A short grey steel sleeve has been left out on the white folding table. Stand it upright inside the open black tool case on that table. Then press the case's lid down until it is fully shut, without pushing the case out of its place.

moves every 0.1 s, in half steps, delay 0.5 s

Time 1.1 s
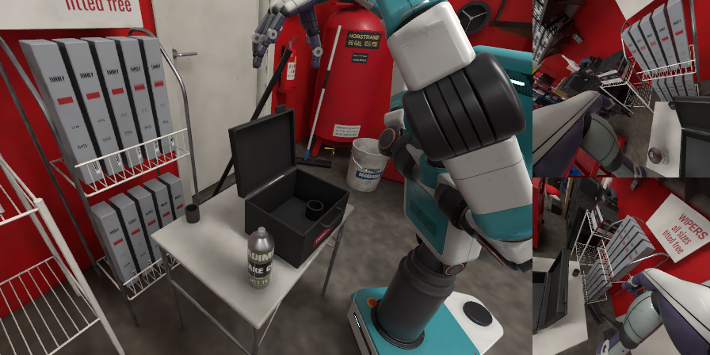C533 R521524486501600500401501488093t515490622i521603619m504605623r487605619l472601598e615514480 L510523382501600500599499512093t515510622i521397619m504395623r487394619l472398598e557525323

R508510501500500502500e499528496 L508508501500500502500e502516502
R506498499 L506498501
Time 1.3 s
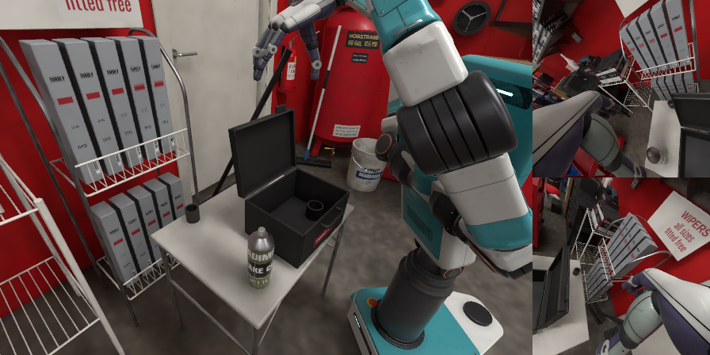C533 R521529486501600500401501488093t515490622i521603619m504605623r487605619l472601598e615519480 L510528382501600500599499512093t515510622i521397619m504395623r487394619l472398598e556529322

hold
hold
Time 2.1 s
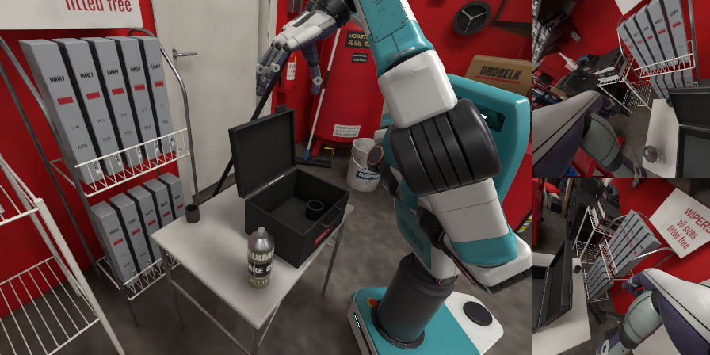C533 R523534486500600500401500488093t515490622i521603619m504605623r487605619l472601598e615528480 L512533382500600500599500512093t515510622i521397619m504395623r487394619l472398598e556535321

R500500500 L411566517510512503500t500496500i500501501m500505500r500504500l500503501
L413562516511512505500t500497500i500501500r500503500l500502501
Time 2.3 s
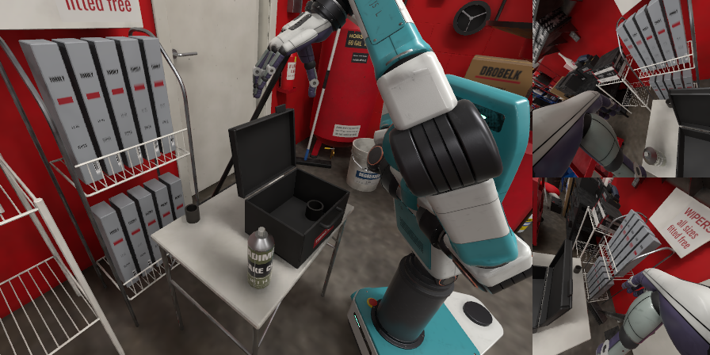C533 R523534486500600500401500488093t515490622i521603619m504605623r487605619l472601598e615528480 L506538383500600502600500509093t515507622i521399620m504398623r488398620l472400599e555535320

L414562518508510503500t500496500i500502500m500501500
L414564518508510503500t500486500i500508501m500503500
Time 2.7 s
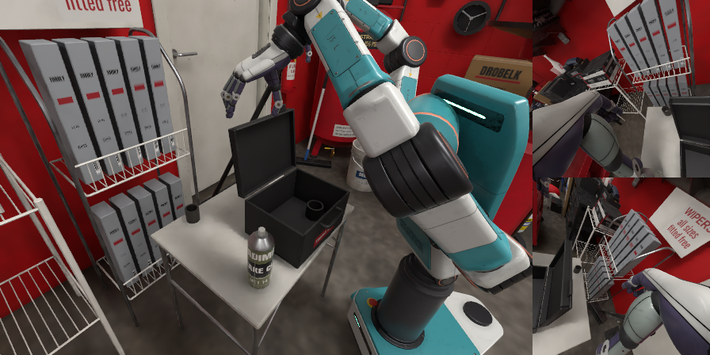C533 R523534486500600500401500488093t515490622i521603619m504605623r487605619l472601598e615528480 L488551387499600509600501500079t515500622i521406622m504406623r488405620l472407603e547544320

L414566518510512503500
L418568520511512505500e474546530
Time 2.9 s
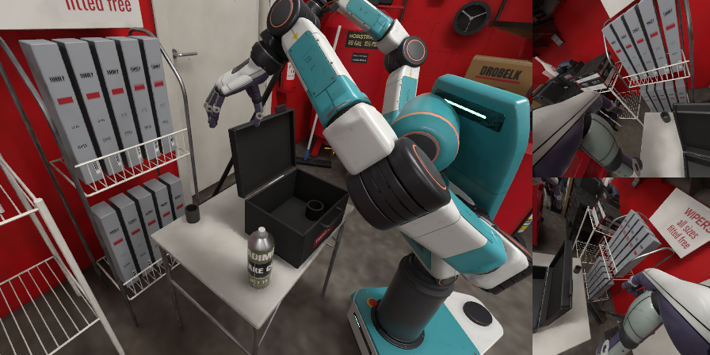C533 R523534486500600500401500488093t515490622i521603619m504605623r487605619l472601598e615528480 L480556389499599511600501497076t515498622i521407622m504407623r488407620l472408603e543550321

L420574520511512505500e477550534
L428580522510512503500e479552537
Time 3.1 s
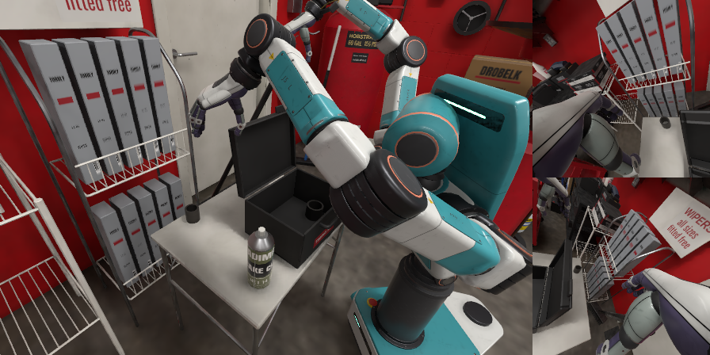C533 R523534486500600500401500488093t515490622i521603619m504605623r487605619l472601598e615528480 L471564391500599515600502493067t515491622i521411623m504408623r488407620l472408603e539556323

L435586526510512503500e485546536
L445588526508508503500e493532535
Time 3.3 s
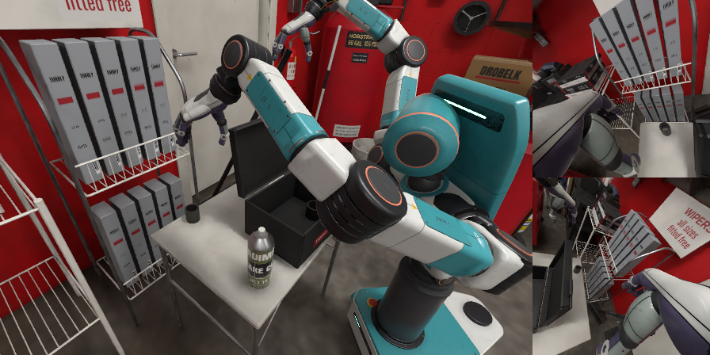C533 R523534486500600500401500488093t515490622i521603619m504605623r487605619l472601598e615528480 L461571393500598519599502488073t515496622i521408622m504408623r488407620l472408603e536562326

L455592527505504503500
L466596529
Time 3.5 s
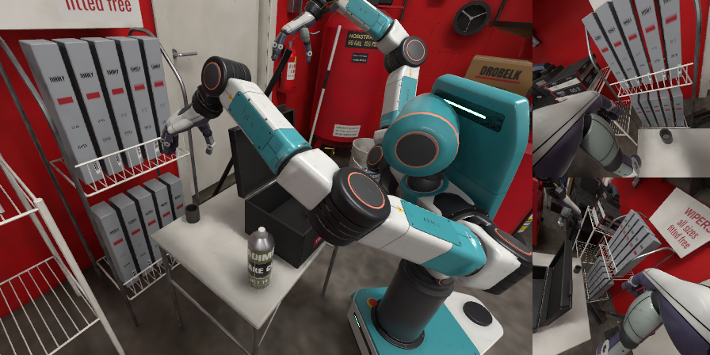C533 R523534486500600500401500488093t515490622i521603619m504605623r487605619l472601598e615528480 L452579396500597522599504484074t515497622i521408622m504408623r488407620l472408603e533567330

L472604532
L484600531
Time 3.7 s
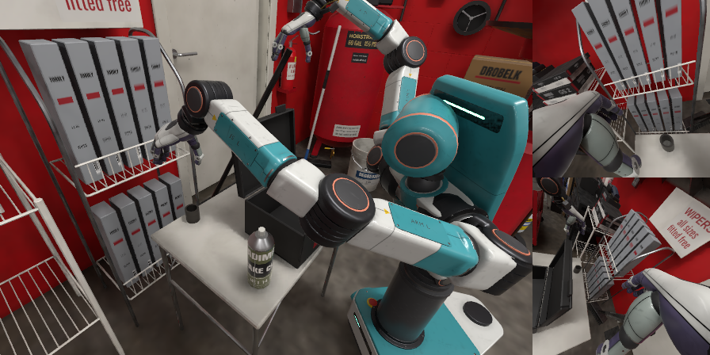C533 R523534486500600500401500488093t515490622i521603619m504605623r487605619l472601598e615528480 L444591399501596527598505478074t515497622i521408622m504408623r488407620l472408603e531572335

L494592529
L497572521
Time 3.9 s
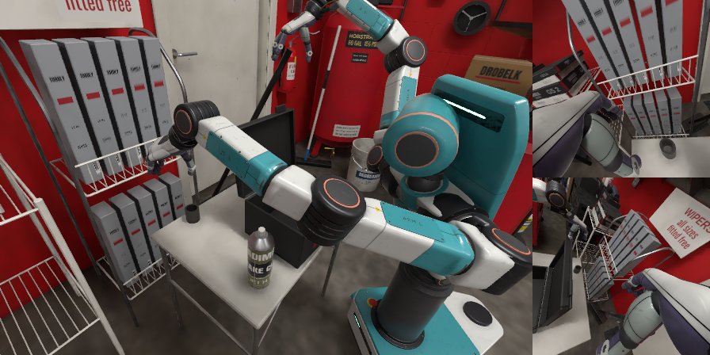C533 R523534486500600500401500488093t515490622i521603619m504605623r487605619l472601598e615528480 L439602402500596528597506477074t515497622i521408622m504408623r488407620l472408603e531576339

L500548514
L501522508
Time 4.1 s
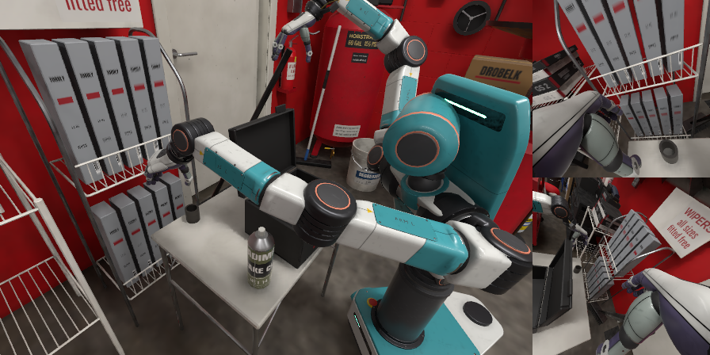C533 R523534486500600500401500488093t515490622i521603619m504605623r487605619l472601598e615528480 L437613406501596528597506477074t515497622i521408622m504408623r488407620l472408603e530582344

hold
hold
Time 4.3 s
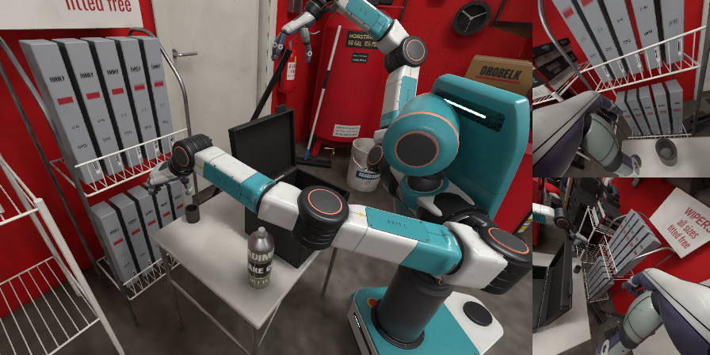C533 R523534486500600500401500488093t515490622i521603619m504605623r487605619l472601598e615528480 L436621408500596528597506477074t515497622i521408622m504408623r488407620l472408603e529588346

L502498500
hold
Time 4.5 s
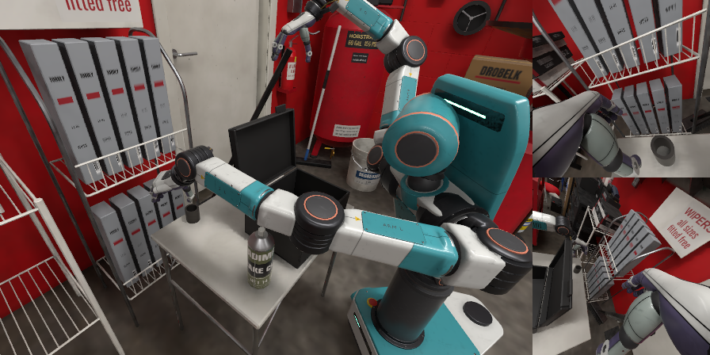C533 R523534486500600500401500488093t515490622i521603619m504605623r487605619l472601598e615528480 L436627410500596528597506477074t515497622i521408622m504408623r488407620l472408603e529591347

hold
hold
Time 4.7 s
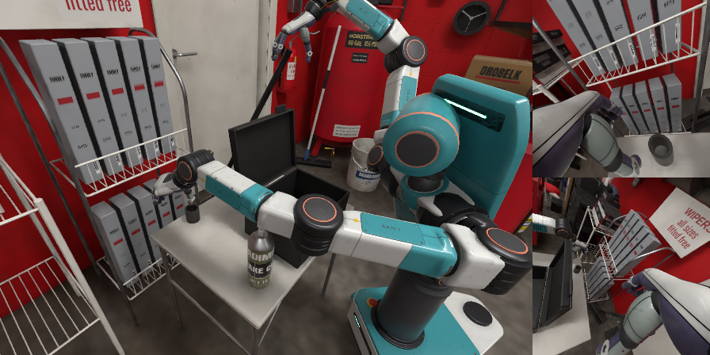C533 R523534486500600500401500488093t515490622i521603619m504605623r487605619l472601598e615528480 L436628410500596528597506477074t515497622i521408622m504408623r488407620l472408603e529592347

hold
hold
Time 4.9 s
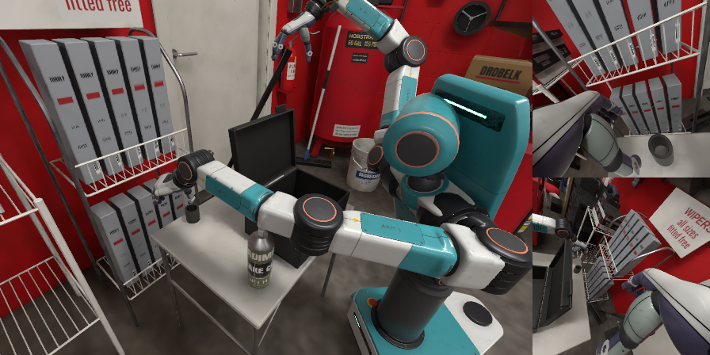C533 R523534486500600500401500488093t515490622i521603619m504605623r487605619l472601598e615528480 L436628410500596528597506478074t515497622i521408622m504408623r488407620l472408603e529592347

L500496500
hold
L502498500
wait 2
Le500490498
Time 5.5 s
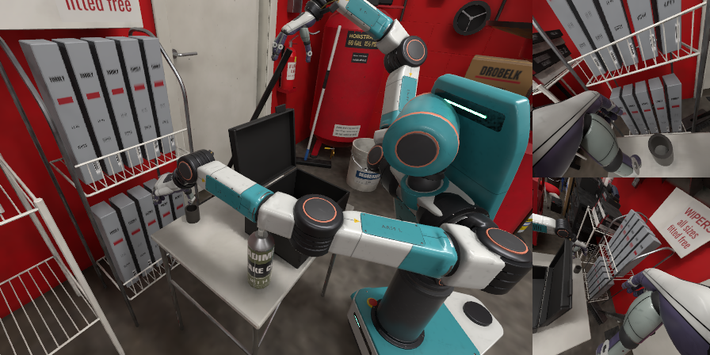C533 R523534486500600500401500488093t515490622i521603619m504605623r487605619l472601598e615528480 L436628410500596528597506478074t515497622i521408622m504408623r488407620l472408603e529591347

Le502480498
Le502476500
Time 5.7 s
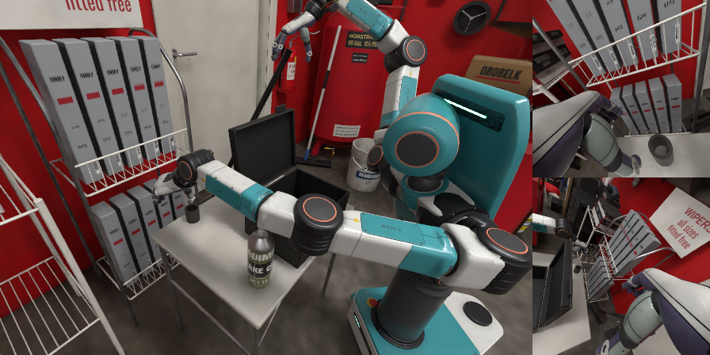C533 R523534486500600500401500488093t515490622i521603619m504605623r487605619l472601598e615528480 L436627410500596528597507477074t515497622i521408622m504408623r488407620l472408603e529591346

Le503476504
Le505478505
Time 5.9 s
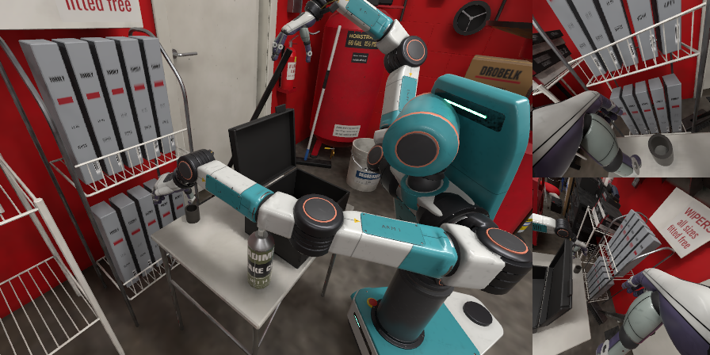C533 R523534486500600500401500488093t515490622i521603619m504605623r487605619l472601598e615528480 L436627410500596528597507478074t515497622i521408622m504408623r488407620l472408603e529591346

Le505478505
Le505478507
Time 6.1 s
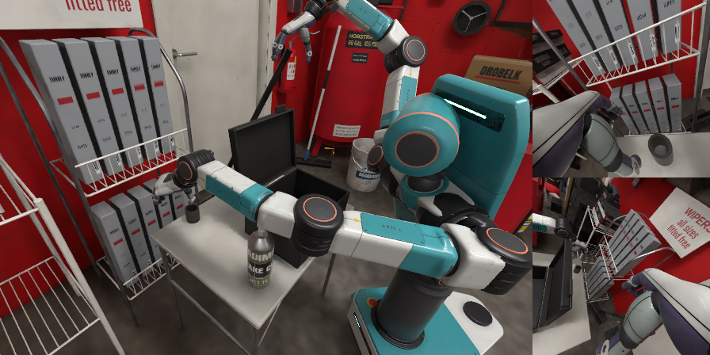C533 R523534486500600500401500488093t515490622i521603619m504605623r487605619l472601598e615528480 L436628410500596528597507477074t515497622i521408622m504408623r488407620l472408603e529589346

Le505480509
Le505482509
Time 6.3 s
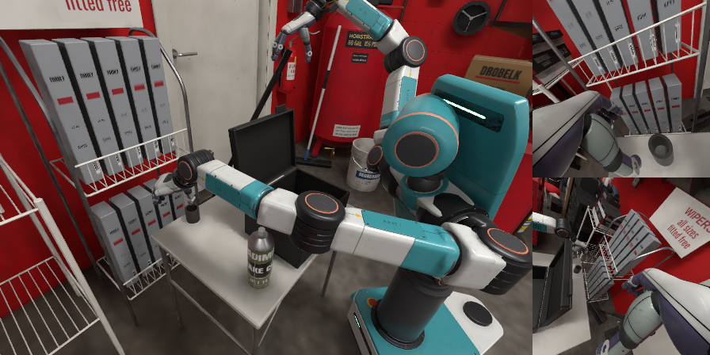C533 R523534486500600500401500488093t515490622i521603619m504605623r487605619l472601598e615528480 L436627410500596528597507478074t515497622i521408622m504408623r488407620l472408603e529587346

Le506482511
Le506484511
